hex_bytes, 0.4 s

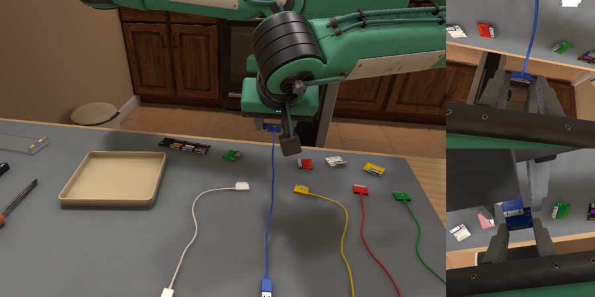R 97 278 514, -3 99 -17, -99 0 16, 34. L 94 266 474, 9 79 60, -99 0 15, 44. Camera 382, 0 56 83, 100 0 0

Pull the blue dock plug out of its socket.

800800800800800800FFF7FD7FE8047F5810809F7F
